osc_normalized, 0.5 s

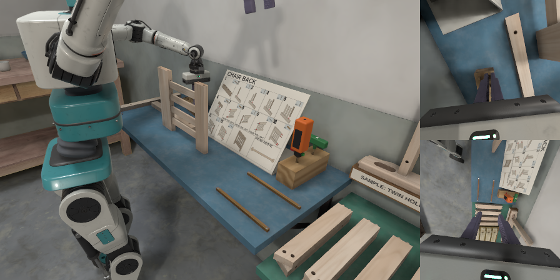R 447 -350 540, 18 -14 -97, 96 23 14, 48. L 524 289 61, -1 0 -100, -100 -8 1, 6. Base. Camera 97 -910 563, 34 81 -49, 92 -38 1

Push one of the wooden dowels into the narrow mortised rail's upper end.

[0.000, 0.000, 0.000, 0.000, 0.000, 0.000, 0.25, -0.096, -0.307, 0.437, 0.000, 0.000, 0.000, 1.00, 0.000, 0.000, 0.000]
